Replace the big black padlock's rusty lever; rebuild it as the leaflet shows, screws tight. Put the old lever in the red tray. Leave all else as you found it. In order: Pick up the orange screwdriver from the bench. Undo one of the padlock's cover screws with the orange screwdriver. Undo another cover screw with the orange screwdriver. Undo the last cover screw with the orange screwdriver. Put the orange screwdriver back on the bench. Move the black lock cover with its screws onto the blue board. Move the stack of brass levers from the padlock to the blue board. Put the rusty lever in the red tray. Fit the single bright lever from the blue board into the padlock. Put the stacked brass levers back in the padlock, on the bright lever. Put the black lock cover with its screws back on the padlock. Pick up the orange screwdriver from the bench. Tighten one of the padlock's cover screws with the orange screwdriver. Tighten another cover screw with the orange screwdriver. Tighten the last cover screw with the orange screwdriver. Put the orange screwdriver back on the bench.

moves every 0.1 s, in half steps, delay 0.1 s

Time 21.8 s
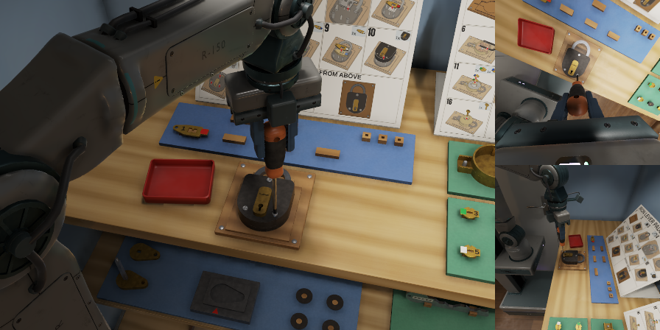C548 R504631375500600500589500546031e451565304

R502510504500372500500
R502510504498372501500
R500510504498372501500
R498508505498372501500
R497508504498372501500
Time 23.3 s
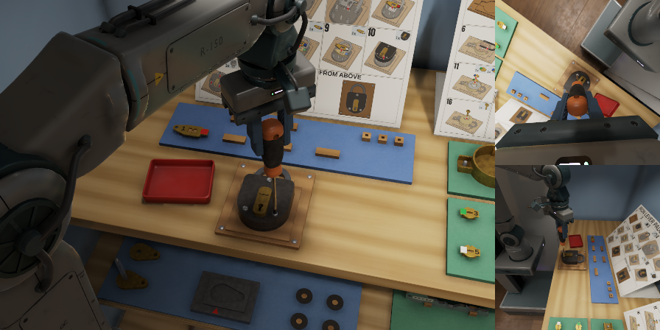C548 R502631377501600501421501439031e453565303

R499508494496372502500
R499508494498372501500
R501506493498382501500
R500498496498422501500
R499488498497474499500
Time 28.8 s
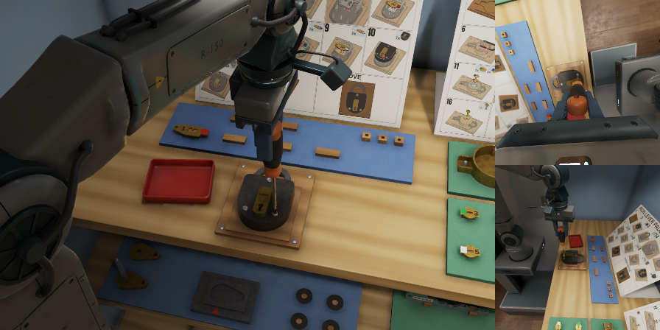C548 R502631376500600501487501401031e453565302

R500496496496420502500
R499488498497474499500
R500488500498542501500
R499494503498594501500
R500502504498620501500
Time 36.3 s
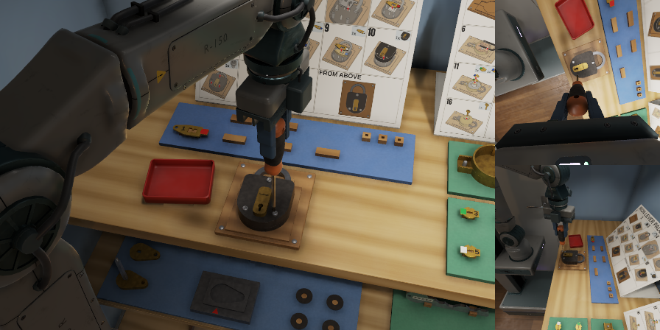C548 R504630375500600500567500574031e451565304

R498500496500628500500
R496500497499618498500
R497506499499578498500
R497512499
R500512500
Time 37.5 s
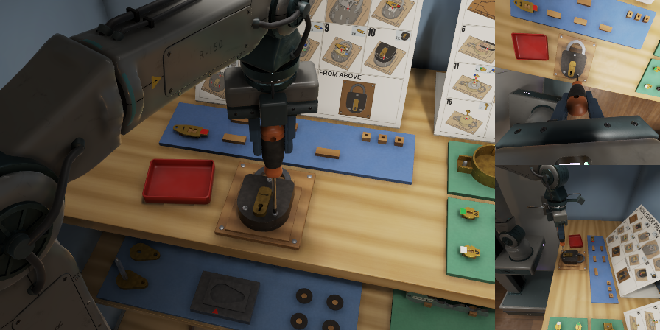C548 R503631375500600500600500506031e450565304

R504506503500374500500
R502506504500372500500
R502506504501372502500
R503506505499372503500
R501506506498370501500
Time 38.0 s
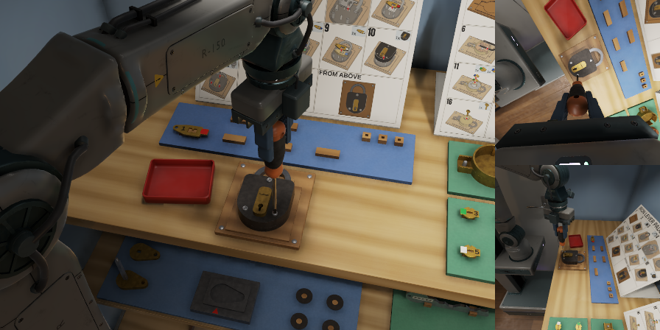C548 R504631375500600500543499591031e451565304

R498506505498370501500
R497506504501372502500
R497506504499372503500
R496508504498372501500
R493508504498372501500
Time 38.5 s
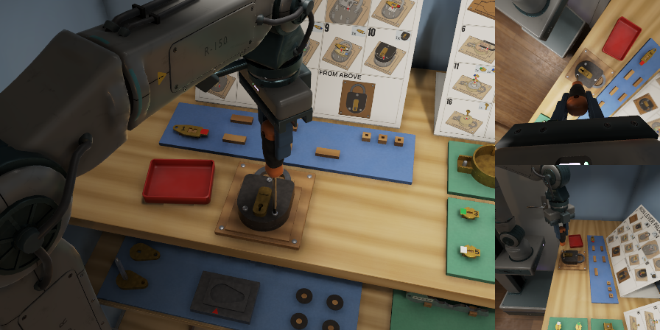C548 R504631377501600501438500578031e452565305

R494508501499372503500
R496508500499370503500
R495508498498370501500
R495508498498372501500
R494508496498372501500
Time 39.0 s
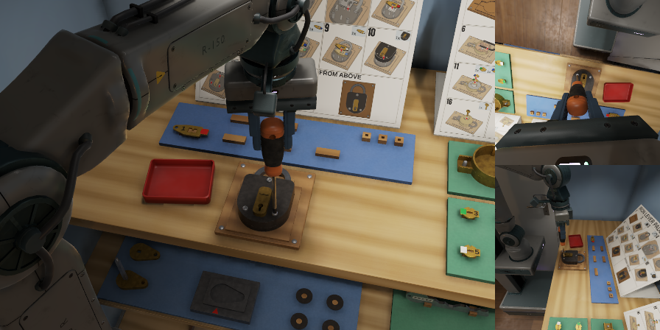C548 R503631377501600501402501479031e452565304

R496508497496372502500
R496508496498370501500
R497508495498370501500
R499508494498372501500
R500506496498380501500e509500495
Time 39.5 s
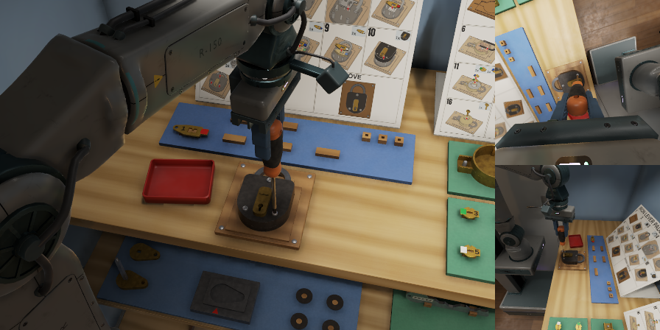C548 R502631376500600501476501403031e452565302

R501496497498420501500
R501488497498474501500
R500488500498542501500
R499496503499594498500
R500502504500620500500
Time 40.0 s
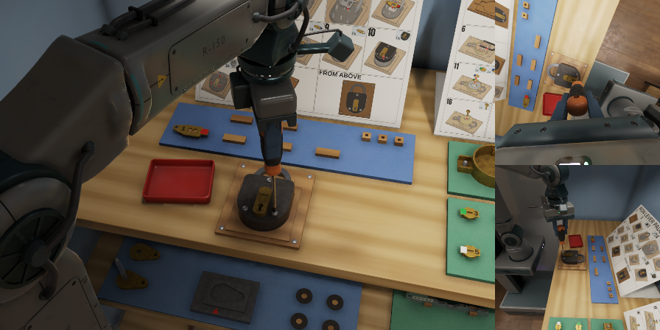C548 R502629376500600500500500400031e452565302

R500500504500626500500
R503498505500626500500
R503500505498626501500
R504500503500626500500
R503500501500626500500
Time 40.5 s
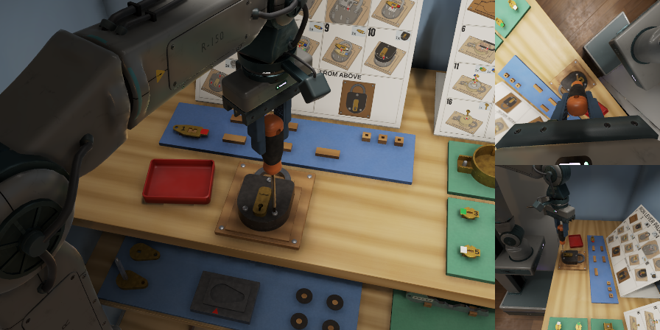C548 R502630377500600500411500455031e452565304

R504498500500626500500
R504500500500626500500
R504500500500626500500
R504500498500626500500
R504498498500626500500
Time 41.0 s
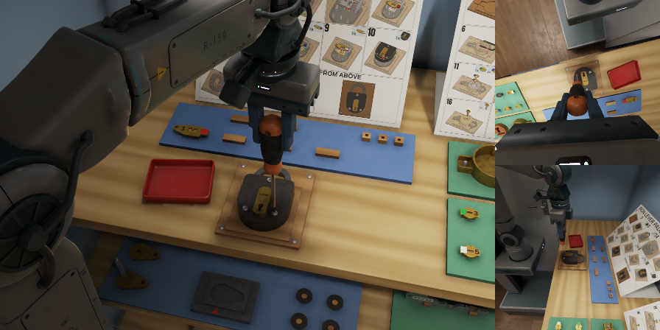C548 R503629377500600500420500560031e452565305

R503500496500626500500
R502500495500628500500
R500500496500628500500
R500498496500626500500
R500498496500626500500
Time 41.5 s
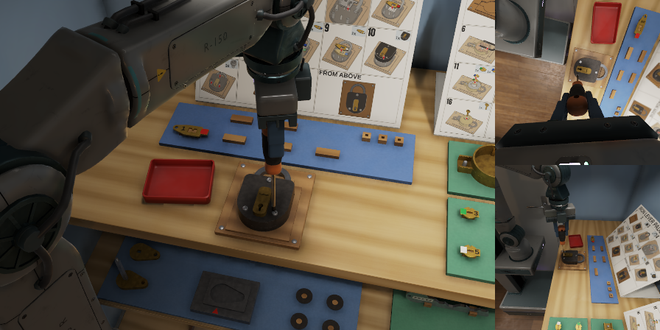C548 R504629376500600500518500598031e451565305

R497500495500626500500
R498500496500626500500
R496500497500626500500
R496500497500618500500
R496508497500578500500
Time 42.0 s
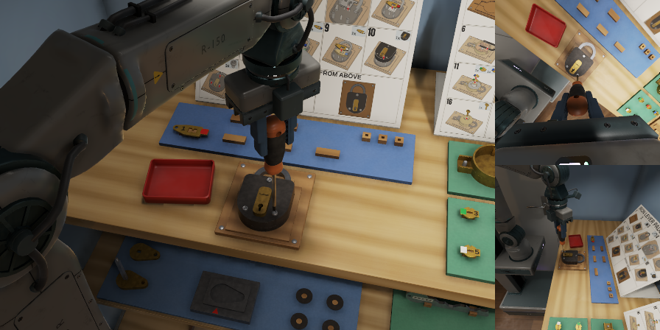C548 R503629375500600500596500528031e450565304

R499514498
R500512500500506500500
R500508500
hold
hold
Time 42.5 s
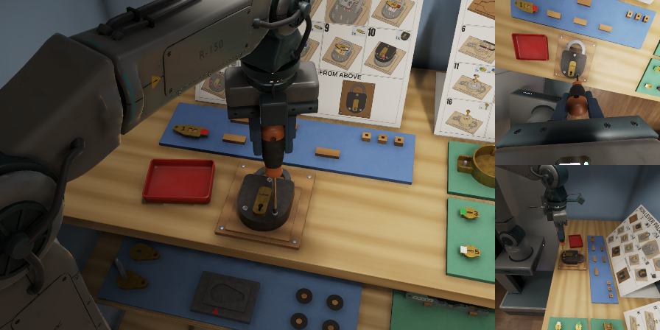C548 R503631375500600501600500504031e450565304

R503506501498450501500
R504506503500400500500
R504506503500374500500
R502506504500372500500
R503506505500372500500
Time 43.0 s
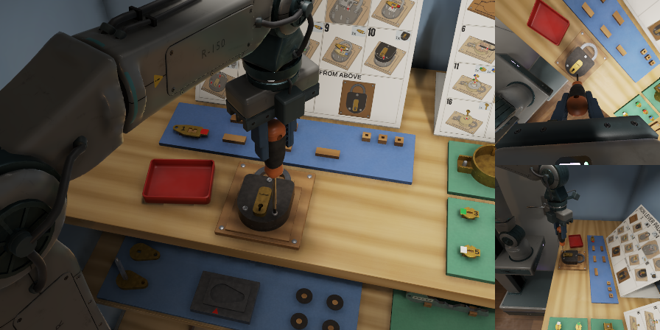C548 R504631375500600500570499572031e451565304

R501506506498372501500
R501506506499370503500
R498506505499370503500
R497506504501372502500
R496506504501372502500
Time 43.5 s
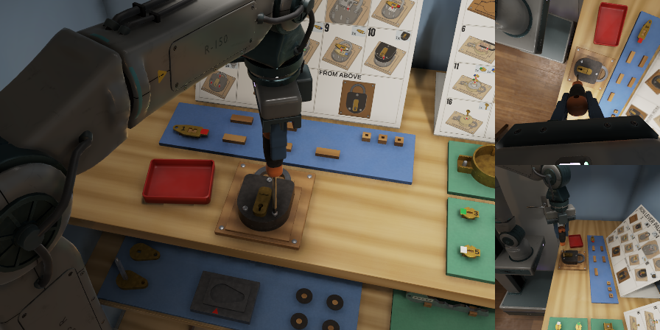C548 R504631376501600500467500594031e451565305

R496506504499370503500
R493508504498370501500
R494506501498372501500
R493506499499372503500
R496508500497372504500
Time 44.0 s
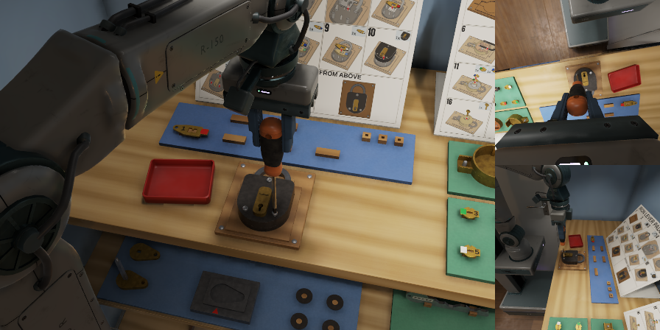C548 R503631377501600501401501512031e451565304

R495508498496370502500
R494508496498370501500
R496508496498372501500
R497508495498372501500
R497508495496372502500
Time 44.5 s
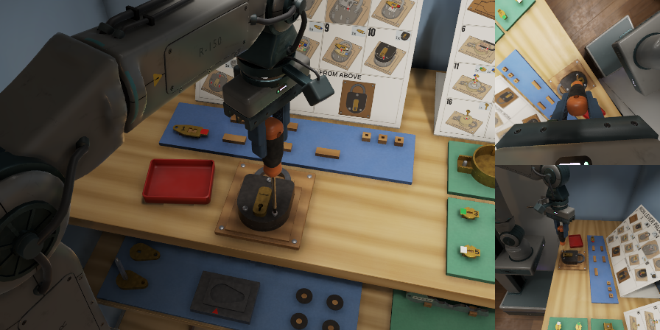C548 R502631376500600501445501416031e452565303

R499508494498370501500e508500494
R499506494498380501500e508500494
R500496496498420501500
R499488498498474501500
R498488501497542499500
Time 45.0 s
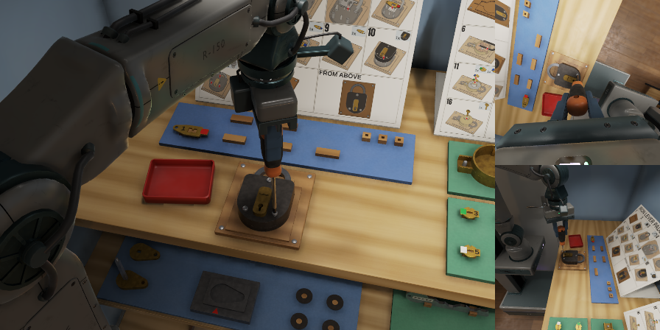C548 R502630375500600500520501402031e453565302

R500496504497594499500
R501500506498620501500
R502500504500626500500
R501498502500626500500
R504500503500626500500
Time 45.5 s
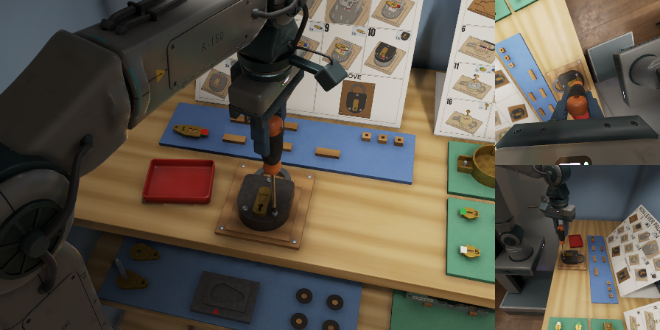C548 R502629376500600500430500428031e452565303

R504500504500626500500
R505500502500626500500
R503500501500626500500
R504500500500626500500
R504500500500626500500
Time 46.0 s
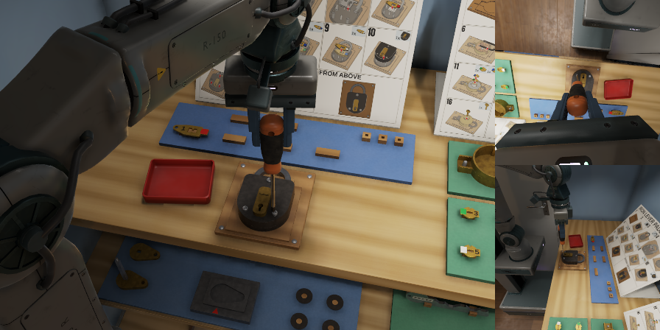C548 R503629377500600500405500530031e452565305

R504498498500626500500
R503498496500626500500
R503500496500628500500
R503500496500626500500
R502500495498626501500
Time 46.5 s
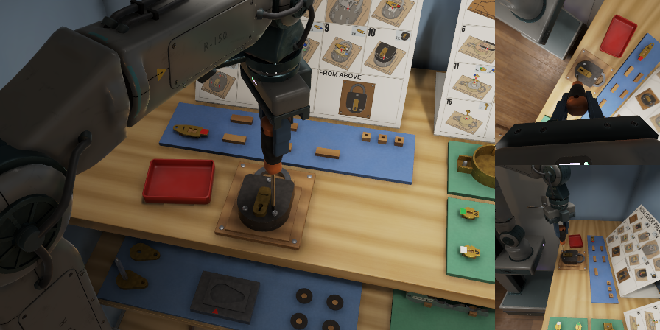C548 R504629376500600500485500599031e451565305

R500500496500626500500
R498500496500626500500
R498500496500626500500
R497498495500628500500
R496498497500628500500
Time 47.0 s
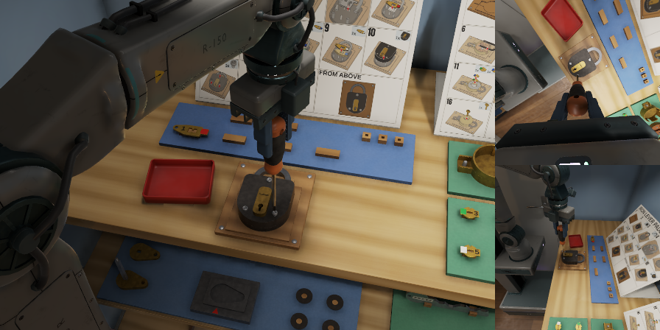C548 R504629375500600500582500557031e451565304

R496500497500618500500
R497508499500576500500
R499514498500532500500
R500512500
R500508500
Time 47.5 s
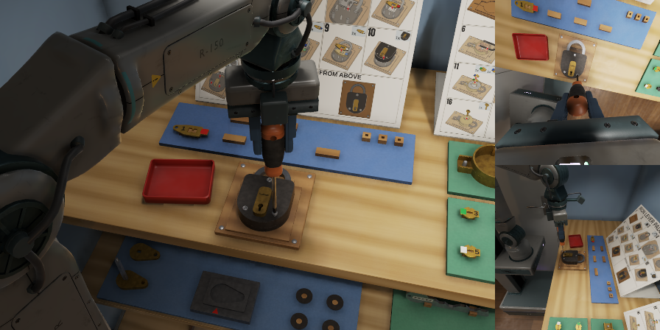C548 R503631375500600501600500504031e450564304

hold
hold
R501506502500452500500
R504506503500406500500
R504506503500382500500
R504506503500380500500
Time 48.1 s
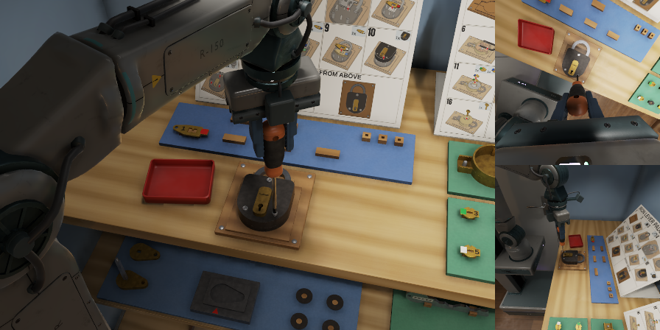C548 R503631375500600500590500543031e451565304

R503506505500378500500
R501506506498378501500
R501506506498378501500
R500508504501378502500
R497508504501378502500
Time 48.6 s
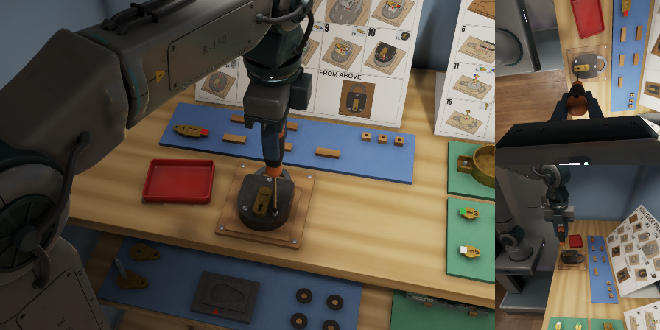C548 R504631376501600500508500600031e451565305

R496508504498378501500
R496508504498380501500
R497508504499380503500
R496508502499378503500
R494508501498378501500
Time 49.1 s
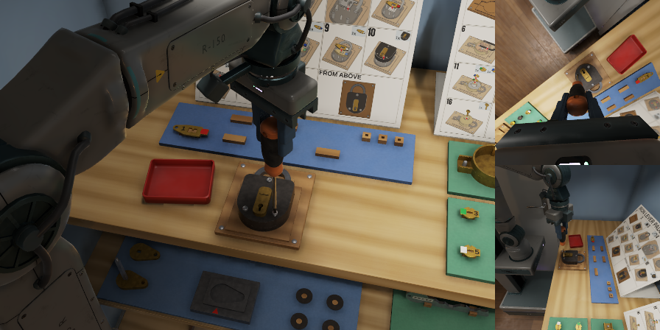C548 R504631377501600501418500557031e451565305

R494508501498378501500
R495508498499378503500
R495508498496378502500
R495508498498380501500
R496508496498380501500
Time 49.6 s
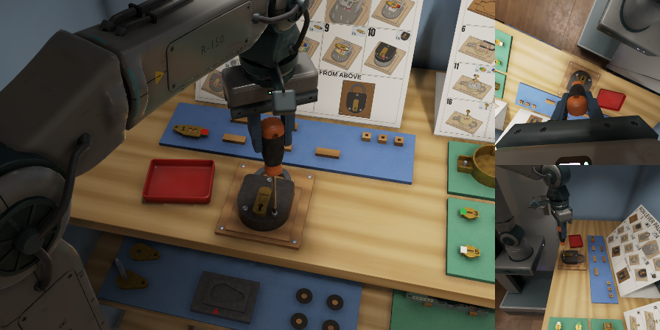C548 R502631377501600501410501457031e451565304

R497508495498386501500
R498508496498424501500
hold
hold
hold
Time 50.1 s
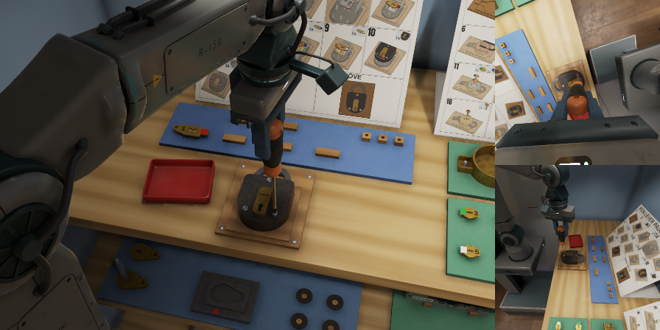C548 R502631376500600501453501412031e451565303

R497490499498498501500
R497476499498504501500
R496474502498540501500
R496488504498582501500
R493498508500608500500
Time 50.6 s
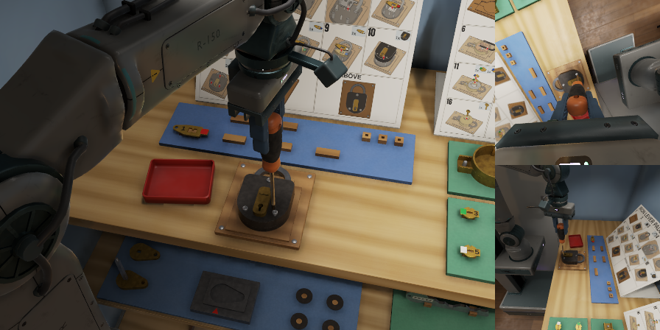C548 R501627376500600500438500421031e451565303

R492500506500614500500
R491500505500616500500
R493500504500616500500
R493500504500616500500
R492500502500616500500
